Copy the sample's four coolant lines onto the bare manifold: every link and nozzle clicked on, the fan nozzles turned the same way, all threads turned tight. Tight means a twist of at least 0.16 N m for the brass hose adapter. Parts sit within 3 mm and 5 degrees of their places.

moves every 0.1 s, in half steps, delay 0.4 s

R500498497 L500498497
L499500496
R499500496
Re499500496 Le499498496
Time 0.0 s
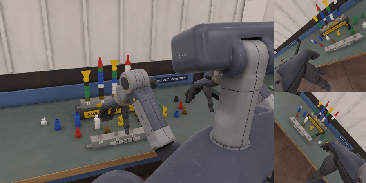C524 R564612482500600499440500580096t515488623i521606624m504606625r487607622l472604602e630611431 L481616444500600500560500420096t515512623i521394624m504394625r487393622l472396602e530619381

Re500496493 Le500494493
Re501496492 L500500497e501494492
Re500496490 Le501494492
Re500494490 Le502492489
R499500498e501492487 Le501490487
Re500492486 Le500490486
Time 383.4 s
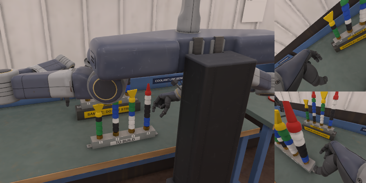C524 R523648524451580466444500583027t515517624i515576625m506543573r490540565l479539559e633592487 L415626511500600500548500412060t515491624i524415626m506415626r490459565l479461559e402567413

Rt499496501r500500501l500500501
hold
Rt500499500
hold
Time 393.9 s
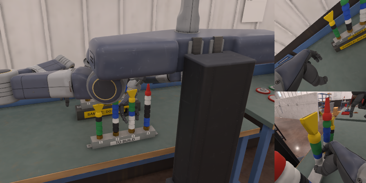C524 R492648510533577445414500449026t515518624i515575625m506544574r490540566l479540559e561591516 L414626511501600500548500412060t515491624i524415626m506415626r490459565l479461559e402567412

hold
R502496499i500496500
Rt500504500i500496500
Ri500496500
Rt500504500i500496500
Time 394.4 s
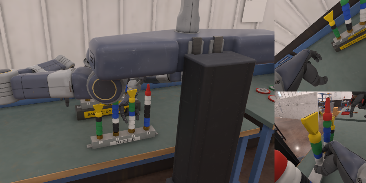C524 R492648510533577445414500449024t515520624i515574625m506544574r490540566l479540559e560591516 L414626511501600500548500412060t515491624i524415626m506415626r490459565l479461559e402567412

Rt500504500i500495500
Rt500504500
Rt500504500i500495500
Rt500505499i500494499
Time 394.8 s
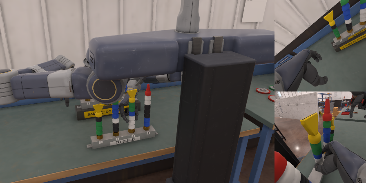C524 R492648510533577445414500449017t515524624i515569625m506544574r490540566l479540559e560591516 L414626511501600500548500412060t515491624i524415626m506415626r490459565l479461559e402567412

Rt501515495i502484495m500500497r500500498l500500498
Rt502519494i503482494r500500497
Ri503482493m500500497l501500497
Rt501519494i503481493m500500497r500500497
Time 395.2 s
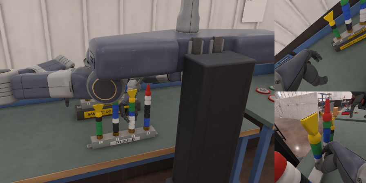C524 R492648510533577445414500449013t515527625i515566626m506544574r490540566l479540559e560591516 L414626511501600500548500412060t515491624i524415626m506415626r490459565l479461559e402567412

Ri503482494m500500497r500500497l501500498
Rm500500497l500500498
R503498498500502500500m500500497r500500497l500500498
R503498498500510500500
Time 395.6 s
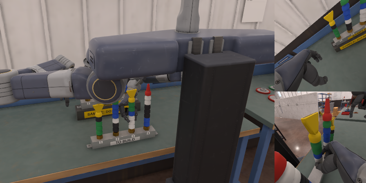C524 R492648510533577445414500449010t515529624i515564625m506544571r490540563l479540557e560591516 L414626511501600500548500412060t515491624i524415626m506415626r490459565l479461559e402567412

R504500499500518500500t502518495m500500497r500501497l500500498
R506504501500514500500
R504508499m500500497l500501498
R502512499500502500500
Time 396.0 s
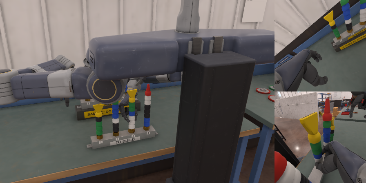C524 R492648510532576444413500451009t515529624i516564625m506544567r490540560l479540554e562591516 L414626511501600500548500412060t515491624i524415626m506415626r490459565l479461559e402567412

R503518498t502522492i503478492m500501498r499501499
R503522498t501526490i504475490l500501499
R503524498t501530488i504471488
R506524498t501533486i504468485r500501499
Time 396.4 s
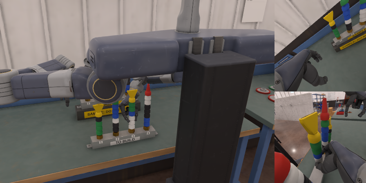C524 R492648510527576441409500458009t516529624i516564625m507544564r490541558l479540552e565593516 L415626511500600500548500412060t515491624i524415626m506415626r490459565l479461559e402567412

R507518495t499537483i500465482
R507512495t500538482i503463480r500502499
R508506497
R509500499
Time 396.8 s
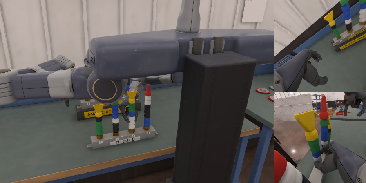C524 R492649510527576441409500459009t521530624i521563625m506545563r490541557l478541551e564593516 L415626511500600500548500412060t515491624i524415626m506415626r490459565l479461559e402567413

R507498500
hold
R506500498
hold
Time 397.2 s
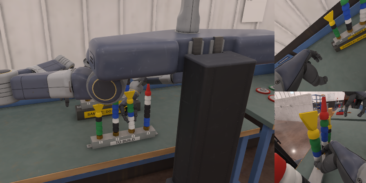C524 R492649510527576441409500458008t520531624i516564625m507545563r490543556l478542551e565593516 L414626511501600500548500412060t515491624i524415626m506415626r490459565l479461559e402567413

hold
R504494499e498490504
R504486499
hold
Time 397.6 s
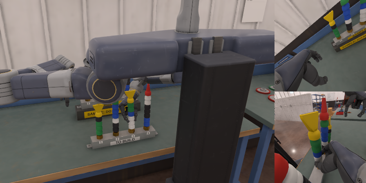C524 R492648510527576441409500458008t518531624i516564625m507545563r490543556l478542551e566593516 L414626511501600500548500412060t515491624i524415626m506415626r490459565l479461559e402567412

R504494499
Rt503531486i506469486l500501499
Rt502524491i504476491m500501499r500501499
Rt502517495i503483495
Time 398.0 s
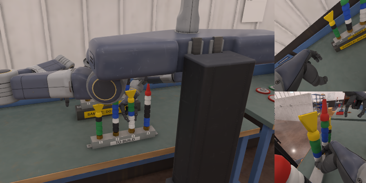C524 R492647510527576441409500458008t518531624i516564625m507545563r490543556l478542551e566592517 L414626511501600500548500412060t515491624i524415626m506415626r490459565l479461559e402567412

Rt502521492i504478492r500500499
Rt501517494i502482494
R502502499i502482494m500500501r500499500
R502506499
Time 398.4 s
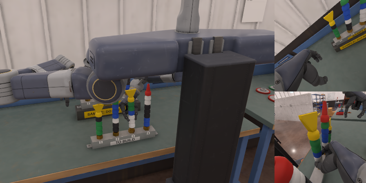C524 R492647510527576441409500458009t518530624i516564625m507545562r490544555l478542550e566592517 L414626511501600500548500412060t515491624i524415626m506415626r490459565l479461559e402567412

R503508498
Rt501519494i502480493
R504504499t502524492i503476491
Rt503528489i504472488
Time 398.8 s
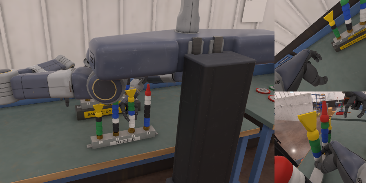C524 R492647510527576441409500458010t519530624i516564625m506546562r490543555l478542550e566592517 L414626511501600500548500412060t515491624i524415626m506415626r490459565l479461559e402567412

Rt504531486i506469486
Rt504534484i506465483
R503498498501498502500t503528489i502471488m500500499r500501499
R503498498500488500500t503520493i503478492
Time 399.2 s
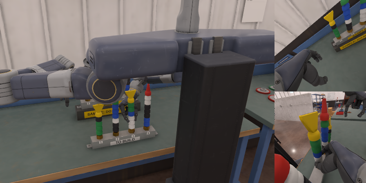C524 R492648510527576441409500458009t518530624i515564625m507546563r490543555l478542550e566592516 L414626511501600500548500412060t515491624i524415626m506415626r490459565l479461559e402567412

R500500497500480500500t503525490i503474489r500501500
R500504497500486500500t504529488i503470487
R503508498t504532485i504467484m500499501r500500501
R506516498t504536483i507464482
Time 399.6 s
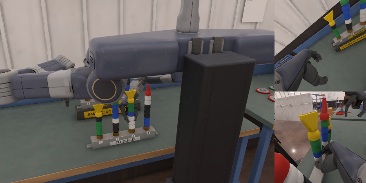C524 R492648510528577442410500457009t518531624i517564625m507546562r490543555l478542550e564592516 L414626511501600500548500412060t515491624i524415626m506415626r490459565l479461559e402567412

R506522498t503537481i507463480
R507526500i507463481
R508530501503500498500t499537482
hold
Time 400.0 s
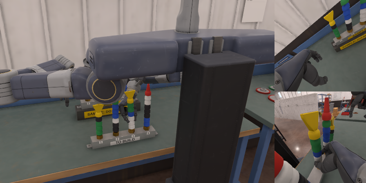C524 R492649510532576444414499449008t521531624i516564625m507545562r490544555l478543550e559592515 L414626511501600500548500412060t515491624i524415626m506415626r490459565l479461559e402567412

R511526502
R513518501
R513510501
R511504502
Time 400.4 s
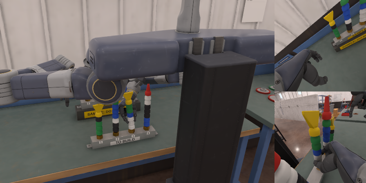C524 R491649509532576443414498449007t524532623i515564625m507545563r490544556l478543550e557592515 L414626511500600500548500412060t515491624i524415626m506415626r490459565l479461559e402567413

R510500500
R509502499
hold
hold
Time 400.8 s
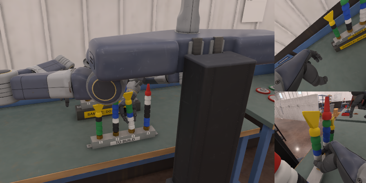C524 R491649509532576444414498449007t523532623i515564625m507545563r490544556l478543550e559592515 L414626511501600500548500412060t515491624i524415626m506415626r490459565l479461559e402568413

hold
R508502501498496501500
R508500501495492503500
R508500501495492506500
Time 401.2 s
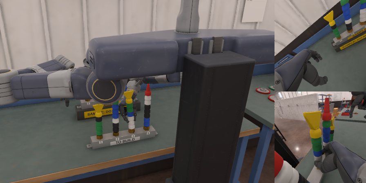C524 R491648510532576444414499449007t521532623i515565625m507545563r490544556l478543550e560592515 L414626511501600500548500412060t515491624i524415626m506415626r490459565l479461559e402567412

R510500503493490507500t503536482
R508500501493490507500
R507502500495492506500
R507504500
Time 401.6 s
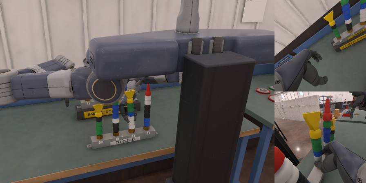C524 R492648510532576443416496446007t520532623i515565625m507545563r490544556l478543550e557592515 L414626511501600500548500412060t515491624i524415626m506415626r490459565l479461559e402567412

R506508501500498500500
R507510500
R507510500
hold
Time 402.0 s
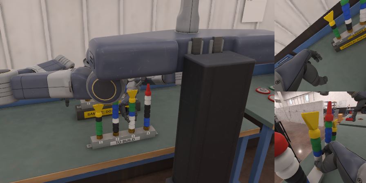C524 R492649510532575442420488441007t520532623i515565625m507545563r490544556l478543550e553593513 L414626511501600500548500412060t515491624i524415626m506415626r490459565l479461559e402567412

hold
R507514500500502497500
R507516500
R509518499
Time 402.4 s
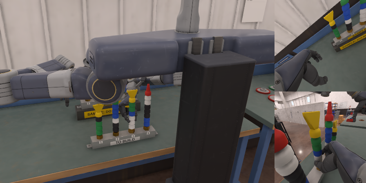C524 R492649510532574441421487441007t521532623i515565625m507545563r490544556l478543550e551592513 L414626511501600500548500412060t515491624i524415626m506415626r490459565l479461559e402567412

R509520499
Rt499535482i508462480
R510520500
hold
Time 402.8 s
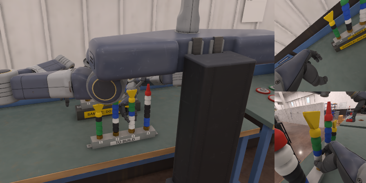C524 R492649510532574440420487441007t522532623i515565625m507545563r490544556l478543550e550593512 L414626511501600500548500412060t515491624i524415626m506415626r490459565l479461559e402567413

hold
R510520500500500497500
R510520500499500498500
R510516500500502500500
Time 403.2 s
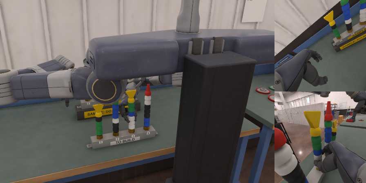C524 R492649510531574440420486441006t523533623i515565625m507545563r490544556l478543550e549593512 L414626511501600500548500412060t515491624i524415626m506415626r490459565l479461559e402567413

R512510499
R510506500
R509504499
R508502497
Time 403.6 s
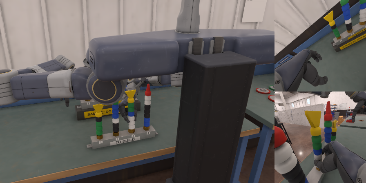C524 R492649511531573439420485441006t523534623i515566625m507545563r490544556l478543550e548593511 L414626511501600500548500412060t515491624i524415626m506415626r490459565l479461559e402567413

hold
R507504500
hold
hold
